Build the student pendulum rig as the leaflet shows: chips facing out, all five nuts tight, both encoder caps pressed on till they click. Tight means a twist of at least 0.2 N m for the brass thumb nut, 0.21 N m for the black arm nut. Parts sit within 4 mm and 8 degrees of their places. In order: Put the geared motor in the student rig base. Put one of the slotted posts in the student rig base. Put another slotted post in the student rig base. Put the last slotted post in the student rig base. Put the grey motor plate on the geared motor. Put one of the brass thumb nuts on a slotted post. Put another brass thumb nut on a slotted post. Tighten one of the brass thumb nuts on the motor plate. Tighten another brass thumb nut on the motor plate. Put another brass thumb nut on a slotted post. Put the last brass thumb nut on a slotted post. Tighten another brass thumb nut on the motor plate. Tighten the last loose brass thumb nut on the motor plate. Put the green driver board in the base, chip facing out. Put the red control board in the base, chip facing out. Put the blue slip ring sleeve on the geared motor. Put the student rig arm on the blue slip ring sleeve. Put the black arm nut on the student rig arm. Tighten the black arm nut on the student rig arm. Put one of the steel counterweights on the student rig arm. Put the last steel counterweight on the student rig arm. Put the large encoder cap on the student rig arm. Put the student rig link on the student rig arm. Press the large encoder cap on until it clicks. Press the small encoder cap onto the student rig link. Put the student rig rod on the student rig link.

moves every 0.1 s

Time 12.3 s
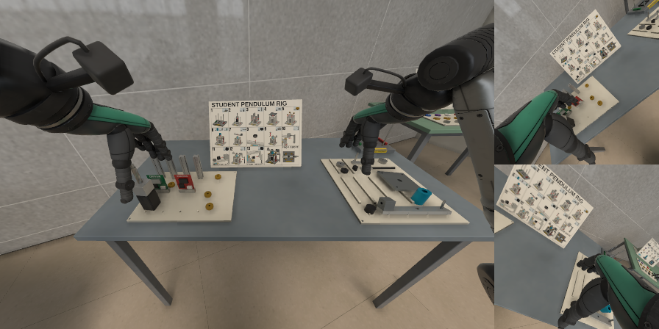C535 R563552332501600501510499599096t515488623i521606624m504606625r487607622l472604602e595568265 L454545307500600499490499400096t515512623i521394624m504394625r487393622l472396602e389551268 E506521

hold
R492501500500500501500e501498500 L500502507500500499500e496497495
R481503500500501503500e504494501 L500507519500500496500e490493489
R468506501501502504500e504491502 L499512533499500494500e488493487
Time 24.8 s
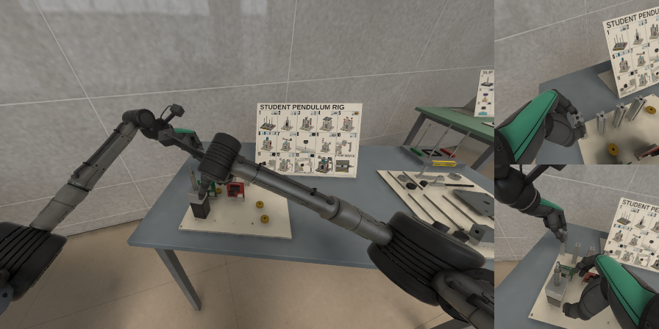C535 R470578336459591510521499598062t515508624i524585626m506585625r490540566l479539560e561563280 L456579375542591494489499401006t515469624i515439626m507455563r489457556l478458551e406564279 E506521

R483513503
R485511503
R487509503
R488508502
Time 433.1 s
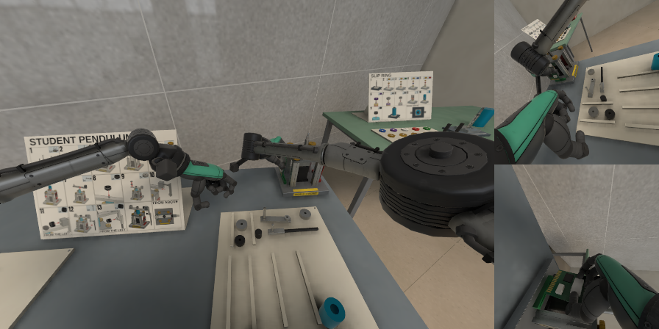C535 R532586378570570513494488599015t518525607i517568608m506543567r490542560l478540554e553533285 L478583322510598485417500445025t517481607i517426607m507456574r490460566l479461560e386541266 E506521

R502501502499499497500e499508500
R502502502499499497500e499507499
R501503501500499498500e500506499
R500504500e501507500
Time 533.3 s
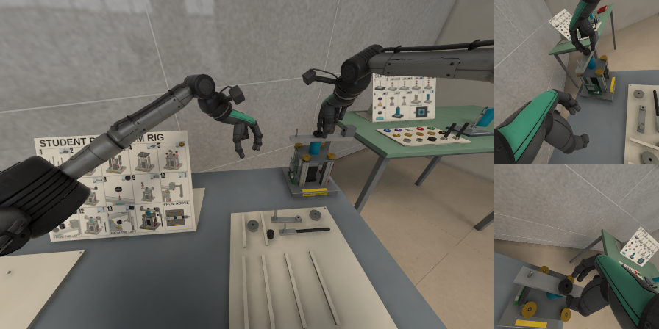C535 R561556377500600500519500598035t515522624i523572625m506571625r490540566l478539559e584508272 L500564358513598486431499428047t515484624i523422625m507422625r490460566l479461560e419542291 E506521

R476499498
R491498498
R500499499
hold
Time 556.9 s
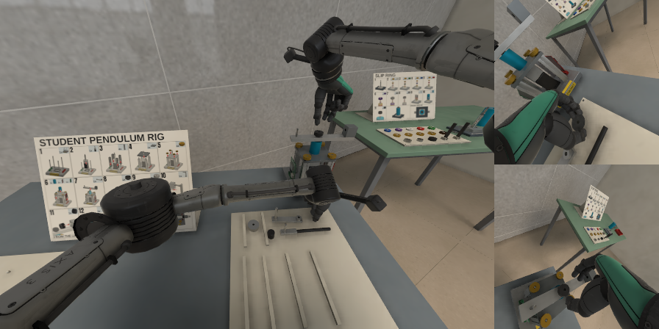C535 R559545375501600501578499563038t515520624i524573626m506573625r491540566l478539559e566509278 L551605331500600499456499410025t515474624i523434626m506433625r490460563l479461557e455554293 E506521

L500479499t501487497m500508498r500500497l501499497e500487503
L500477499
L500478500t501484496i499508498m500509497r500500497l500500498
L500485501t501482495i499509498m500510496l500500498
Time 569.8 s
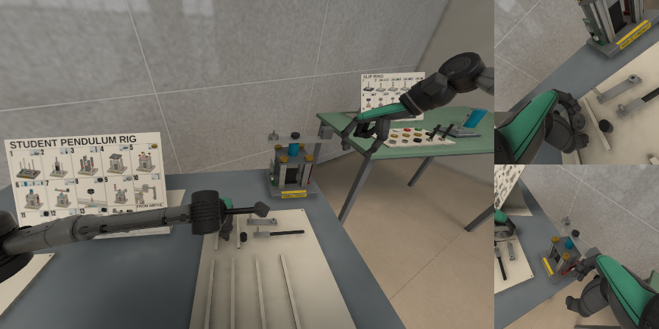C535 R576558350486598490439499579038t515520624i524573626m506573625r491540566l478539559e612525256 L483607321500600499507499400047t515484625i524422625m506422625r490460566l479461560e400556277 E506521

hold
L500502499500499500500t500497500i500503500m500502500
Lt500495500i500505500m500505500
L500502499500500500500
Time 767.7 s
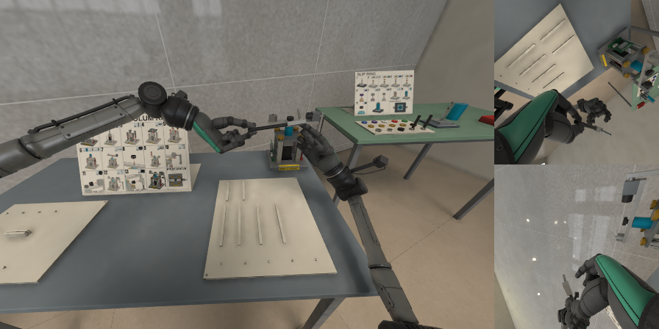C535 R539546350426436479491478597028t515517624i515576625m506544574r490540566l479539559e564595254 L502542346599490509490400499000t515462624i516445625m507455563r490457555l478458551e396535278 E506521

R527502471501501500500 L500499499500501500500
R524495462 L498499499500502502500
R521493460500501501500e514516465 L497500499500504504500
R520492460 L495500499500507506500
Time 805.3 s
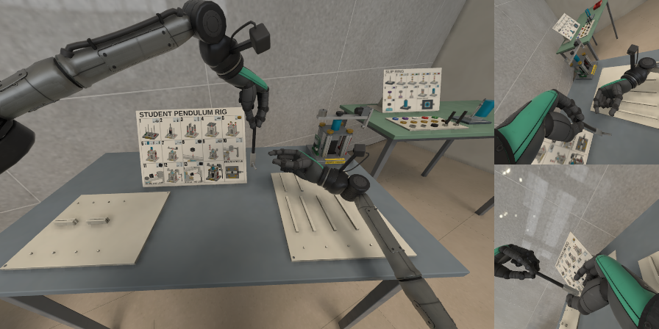C535 R520565349402481490489504599017t515524624i515570626m507543574r490540566l478539559e578595249 L504540350500600500433500426000t515460624i523446624m506444625r490457556l478458551e419515288 E506521

R525489468501498505500 L499500499
R527488466500498505500 L490503497500497500500
R527488466500497505500e517504472 L480505494500495500500
R527488466501497505500e516503472 L474506493500493500500
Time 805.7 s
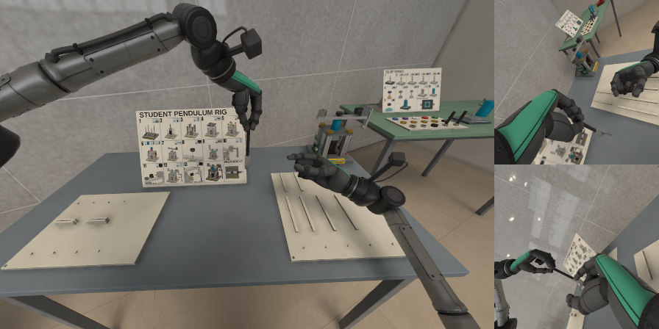C535 R532560335404475488487503599017t515524624i515570626m507543574r490540566l478539559e585598237 L498541349500600500436500423000t515460624i523446624m506444625r490457556l478458551e415516286 E506521

R527488466501497505500 L473507493500493500500
R528488466500497505500 L473507493499493500500
R528487466500497506500 L473507493499493500500
R527488466501498506500 L473507493500493500500e479502487
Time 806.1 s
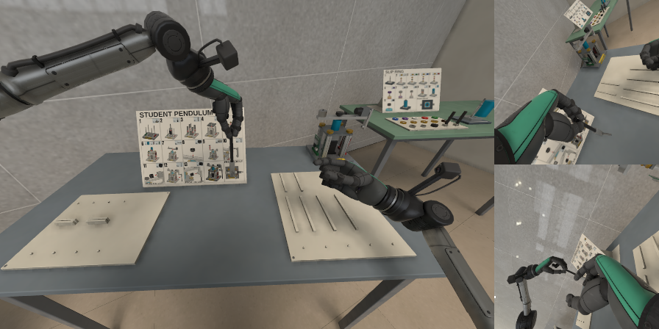C535 R543554320407468485484502599017t515524624i515570626m507543574r490540566l478539559e590599225 L487545346501600500445500417000t515460624i523446624m506444625r490457556l478458551e405518281 E506521

R527488465501498505500 L473507493500493500500e480502486
R527488465500497505500 L473506493500493500500e481503486
R528488466500497506500 L473507493499493501500
R528488466501497506500 L473508493499493501500
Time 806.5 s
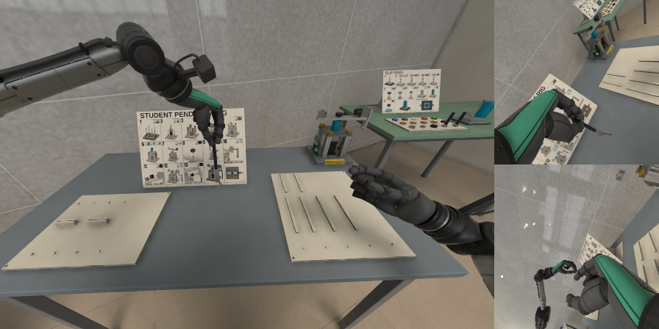C535 R555550306410461483481501598017t515524624i515570626m507543574r490540566l478539559e592600213 L475548343500600500454500411000t515460624i523446624m506444625r490457556l478458551e396520276 E506521

R527488466501497505500 L473508493500493500500
R527488466501497505500 L473507494500493500500
R528488466501497505500 L473506493500493500500
R528488466501498506500 L474507493500493500500
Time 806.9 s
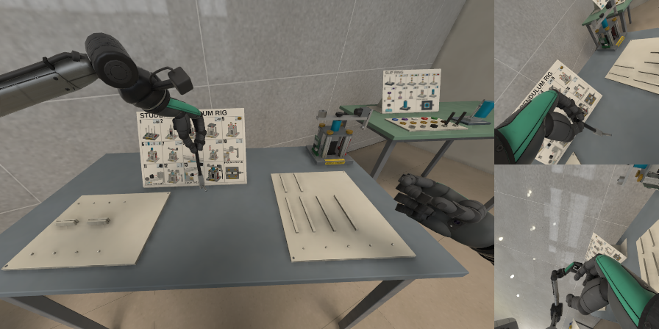C535 R566544292413455480478499598017t515524624i515570626m507543574r490540566l478539559e592599202 L464551340501600501464501407000t515460624i523446624m506444625r490457556l478458551e389523269 E506521

R528488465501498506500 L474507493500493500500
R527488465500497505500 L474507494499493501500
R528488466501497505500e491503488 L476506494499494501500
R528488466501497506500e485508495 L486504496
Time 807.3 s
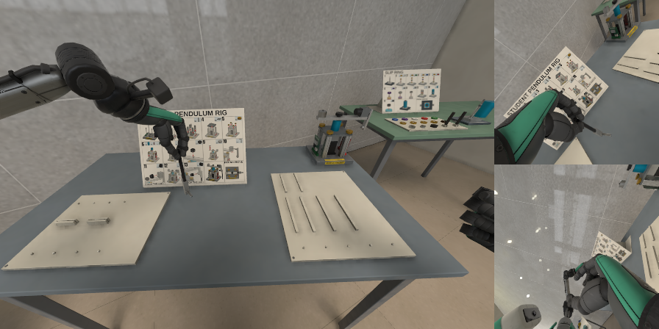C535 R578539277417449478476497597017t515524624i515570626m507543574r490540566l478539559e590599194 L454554338500600500472500404000t515460624i523446624m506444625r490457556l478458551e383526262 E506521

R527489467501497506500e481511502 L495501499500499500500
R524490471501498505500e486508502
R520492476501498504500e490505504 Le500496499
R512496486e494504504
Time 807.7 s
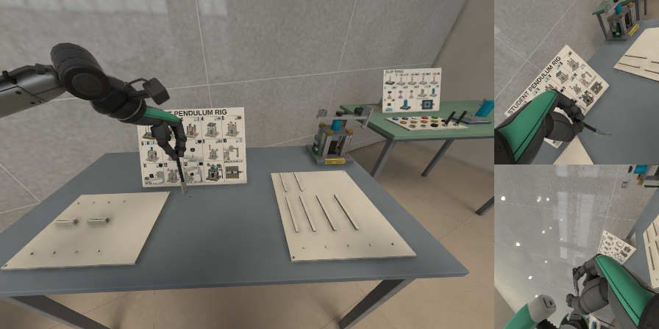C535 R587535265421444476473496596017t515524624i515570626m507543574r490540566l478539559e584602194 L453554338500600500473500404000t515460624i523446624m506444625r490457556l478458551e383526260 E506521

Re497502504
R501500499
L500500500
hold
hold
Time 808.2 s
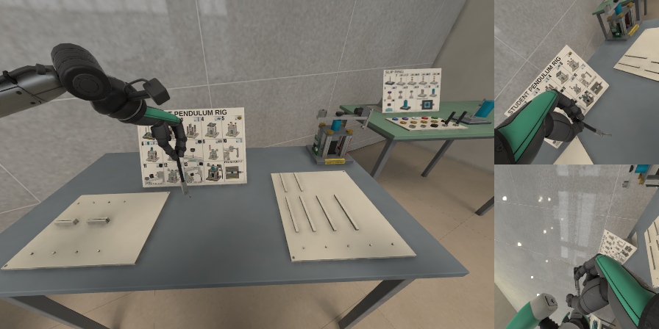C535 R587535265421444475473495596017t515524624i515570626m507543574r490540566l478539559e583602195 L453554338500600500473500404000t515460624i523446624m506444625r490457556l478458551e383526260 E506521

E493501
E474504
E444508
E411512
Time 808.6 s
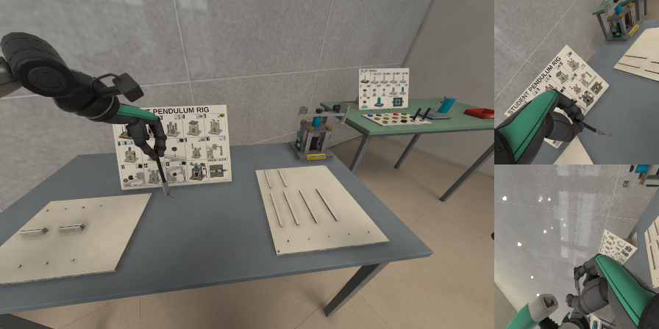C536 R581534276425444465461495592017t515524624i515570626m507543574r490540566l478539559e586602206 L439554331500600500485500401000t515460624i523446624m506444625r490457556l478458551e379525245 E499522

E381516
E359519
E346521
E343522
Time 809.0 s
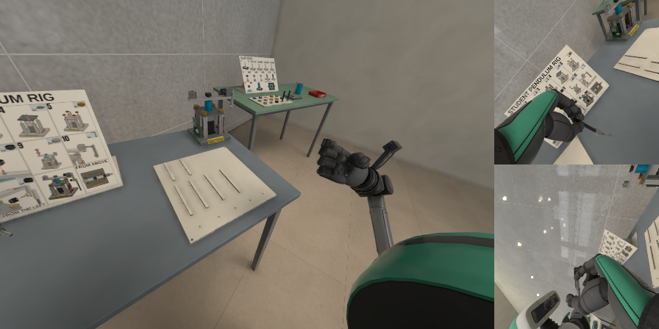C538 R540534312456444430417495556017t515524624i515570626m507543574r490540566l478539559e582601256 L390553281500600500541500409000t515460624i523446624m506444625r490457556l478458551e387525176 E465526

E351521
E369519
E396515
Lt498492497i500501500 E430510
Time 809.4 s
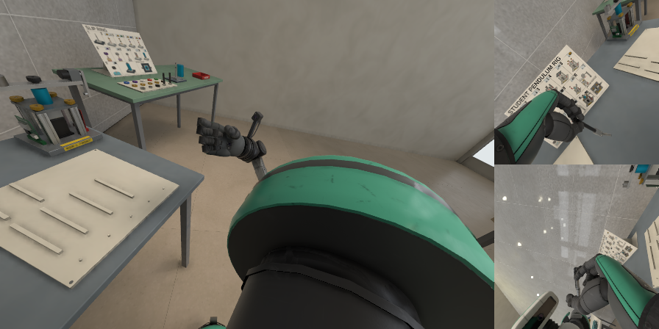C536 R488534321499444417400495504017t515524624i515570626m507543574r490540566l478539559e553602295 L377554216500600500583500444000t515460624i523446624m506444625r490457556l478458551e429525125 E433531

hold
hold
hold
hold
hold
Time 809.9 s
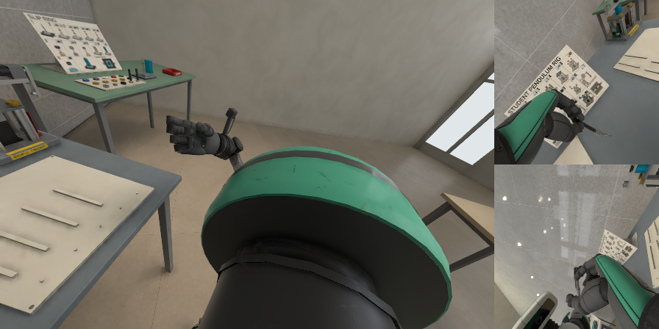C535 R480534320507444417400495495017t515524624i515570626m507543574r490540566l478539559e547602299 L379554205500600500588500452000t515460624i524447624m506444625r490457556l478458551e438525119 E428532

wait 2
E507500
E529501
E561503
E595505
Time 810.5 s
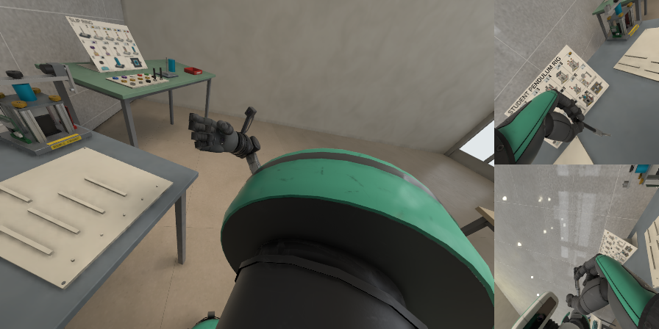C538 R494534322495444417401495510017t515524624i515570626m507543574r490540566l478539559e557601292 L377553223500600500579500439000t515460624i524447624m506444625r490457556l478458551e423524129 E437532

E622506
E639507
E643507
E632506
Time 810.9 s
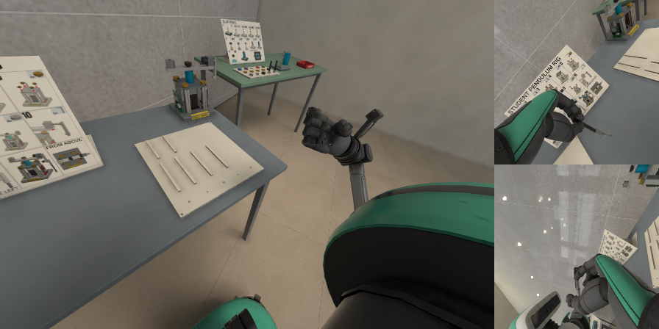C546 R547530310450444434422495562017t515524624i515570626m507543574r490540566l478539559e584598251 L395550291500600500534500406000t515460624i524447624m506444625r490457556l478458551e383521187 E470534

E609505
E574503
hold
hold
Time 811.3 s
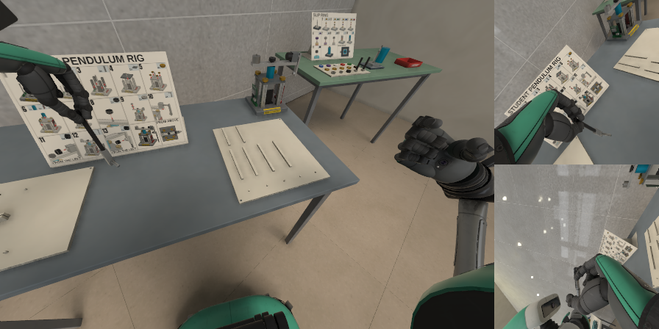C548 R570529292433444452445495583017t515524624i515570626m507543574r490540566l478539559e587597224 L420549320500600500503500400000t515460624i524447624m506444625r490457556l478458551e377520225 E488534

hold
hold
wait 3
B501498498
B504493492
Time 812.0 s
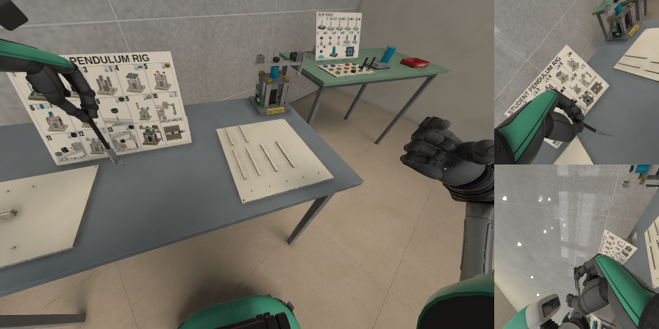C548 R571529291432444453446495584017t515524624i515570626m507543574r490540566l478539559e588597223 L421549321500600500502500400000t515460624i524447624m506444625r490457556l478458551e377520227 E488534

R501500501 B508484483
B512475473
B516467465
B520460457
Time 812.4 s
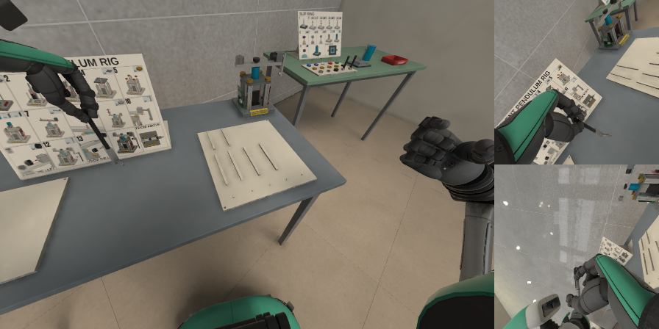C548 R571529292432444453446495584017t515524624i515570626m507543574r490540566l478539559e588597224 L421549321500600500502500400000t515460624i524447624m506444625r490457556l478458551e377520227 E488534

B523453450
B525447444
B526443439
B527439435
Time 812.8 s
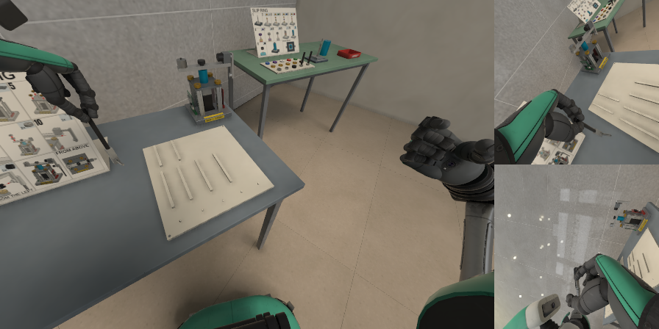C549 R571529292432444453446495584017t515524624i515570626m507543574r490540566l478539559e588597223 L421549321500600500502500400000t515460624i524447624m506444625r490457556l478458551e377520226 E488534

B529436432
B530435431
B529436431
B528437433
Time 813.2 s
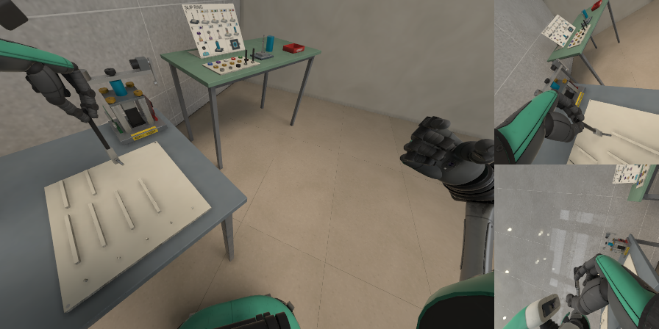C549 R571529292432444453446495584017t515524624i515570626m507543574r490540566l478539559e588597223 L421549321500600500502500400000t515460624i524447624m506444625r490457556l478458551e377520226 E488534

Lt499491497m499508496 B528440436
B526444440
B524449446
B521455453
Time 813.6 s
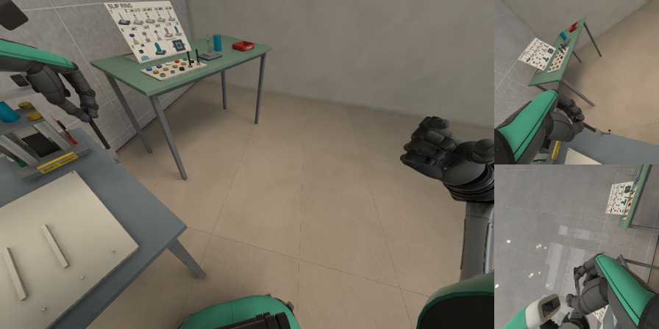C549 R571530292432444453446495584017t515524624i515570626m507543574r490540566l478539559e587597223 L421549321500600500502500400000t516459624i524447624m506444625r490457556l478458551e377520226 E488534

B518462460
B515470467
B511479476
B507487486
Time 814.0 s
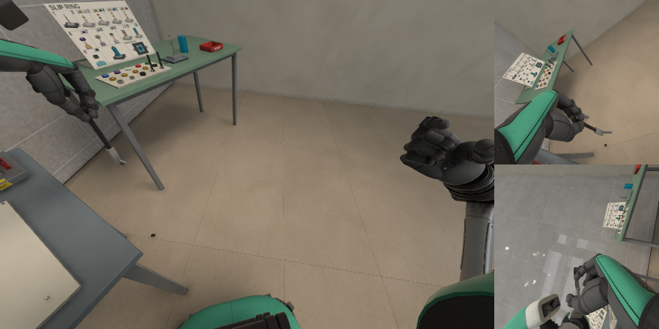C549 R571530292432444453446495584017t515524624i515570626m507543574r490540566l478539559e587597223 L421549321500600500502500400000t516459624i524447624m506444625r490457556l478458551e376520226 E488534

hold
hold
hold
hold
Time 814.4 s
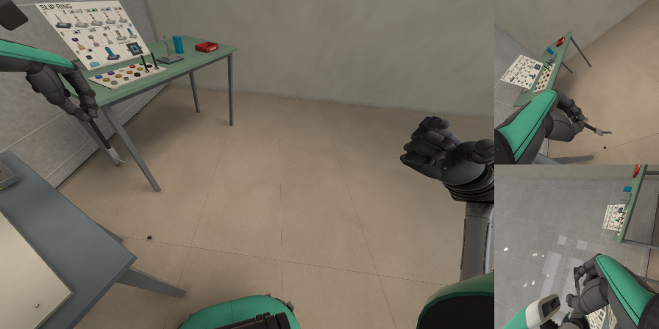C548 R571529292432444453446495584017t515524624i515570626m507543574r490540566l478539559e588597224 L421549321500600500502500400000t516459624i524447624m506444625r490457556l478458551e377520227 E488534

hold
hold
Lt497493497
hold
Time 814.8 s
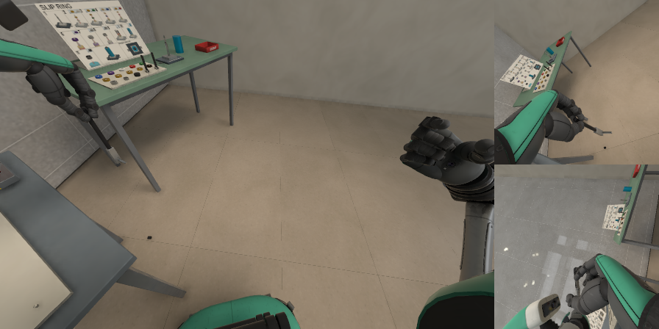C549 R571529292432444453446495584017t515524624i515570626m507543574r490540566l478539559e587597223 L421549321500600500502500400000t516459624i524447624m506444625r490457556l478458551e377520226 E488534

hold
hold
hold
B502497503
B506493507
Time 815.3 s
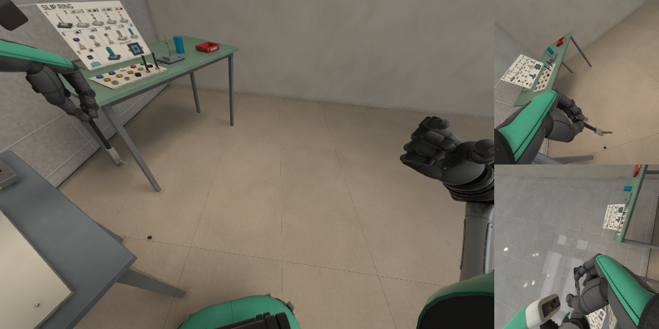C548 R571529292432444452446495584017t515524624i515570626m507543574r490540566l478539559e588597223 L421549321500600500502500400000t516459624i524447624m506444625r490457556l478458551e377521227 E488534

B510488511
B513484515
B516480519
B520476523
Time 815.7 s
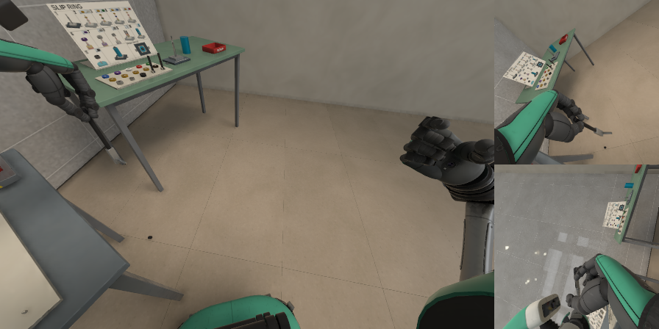C548 R571529292432444453446495584017t515524624i515570626m507543574r490540566l478539559e587597222 L421549321500600500502500400000t516459623i524447624m506444625r490457556l478458551e376520227 E488534

B524472527
Lt497496499i500499500m500506497 B527468531
B530465535
B533461538
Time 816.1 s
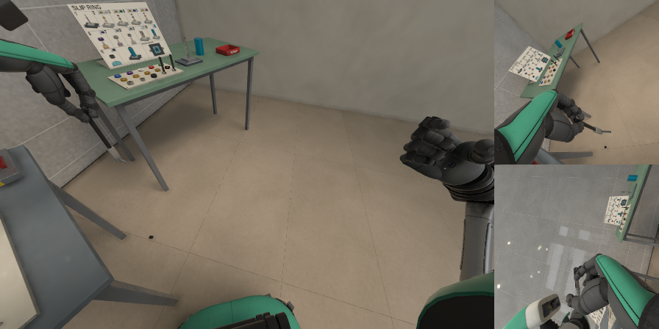C548 R571529292432444453446495584017t515524624i515570626m507543574r490540566l478539559e586597220 L421549321500600500502500400000t515460624i524446624m506444625r490457556l478458551e375520226 E488534

Lt498495498i499502499 B536458541
Lt499497499i500501500m500504499r500500501 B538456544
Lr500500502l501501501 B541454546
Lt499495498m500504498 B543451548
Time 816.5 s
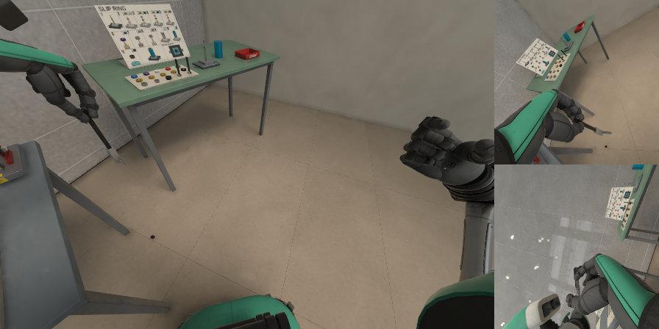C548 R571529292432444453446495584017t515524624i515570626m507543574r490540566l478539559e586597220 L421549321500600500502500400001t515461624i524446625m506444625r490457557l478459552e375521226 E488534

Lt499494498m500505498 B545449550
Li499501500r500500499 B546447552
Lt499494498l500499499 B547446553
Lm500505497 B548446554
